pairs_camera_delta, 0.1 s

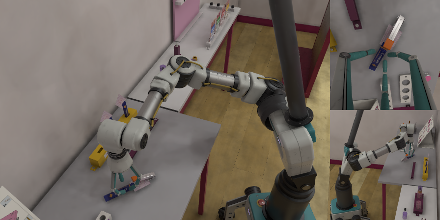R -141 284 1051, 4 73 68, 47 58 -66, 34, tips 0 -40 199, 13 8 200, -13 7 199. Base. Camera 947, -4 -74 -68

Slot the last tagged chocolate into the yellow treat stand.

position x=+0 y=+14 z=+12 rotation rx=-0.1 ry=-0.1 rz=+0.2 grip=+1 thumb thumb_x=+0 thumb_y=+0 thumb_z=+0 index index_x=+0 index_y=+0 index_z=+0 middle middle_x=+0 middle_y=+0 middle_z=+0 | base forward=+0 left=+0 turn_left=+0.0
